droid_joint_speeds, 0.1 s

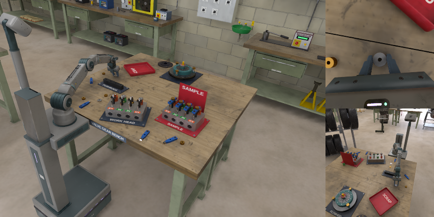R joints -19 66 -12 42 13 47 -5, 834 210 986, 41 11 -90, 26 -97 0, 35. Torso joints 590. Base. Camera -781 -1297 2050, 72 42 -55, 54 -84 6

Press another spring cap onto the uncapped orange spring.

[0.01, -0.50, 0.03, 0.65, -0.01, -0.15, -0.13, 0.80, 0.000, 0.000, 0.000, 0.00]
